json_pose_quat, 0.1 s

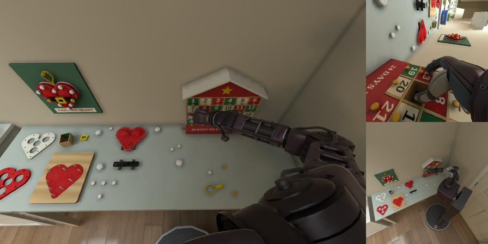R 525 -313 944, 71 -33 -63, 42 91 0, 60, tips 12 3 105, 20 76 106, 6 75 105, -8 34 55, -18 33 50. Base. Head -26 52. Camera 117 -36 1523, 56 -27 -78, -44 -90 0
{"arm": {"position": [0.525, -0.313, 0.944], "rotation": [0.421, 0.193, 0.881, -0.093], "gripper": 0.060, "thumb": [0.012, 0.003, 0.105], "index": [0.020, 0.076, 0.106], "middle": [0.006, 0.075, 0.105], "ring": [-0.008, 0.034, 0.055], "little": [-0.018, 0.033, 0.050]}, "base": [0.000, 0.000, 0.000], "head": [-0.451, 0.902]}

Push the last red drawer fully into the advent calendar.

{"arm": {"position": [0.512, -0.310, 0.943], "rotation": [0.421, 0.194, 0.881, -0.094], "gripper": 0.070, "thumb": [0.012, -0.002, 0.105], "index": [0.020, 0.081, 0.106], "middle": [0.005, 0.082, 0.105], "little": [-0.017, 0.033, 0.050]}, "head": [-0.449, 0.901]}
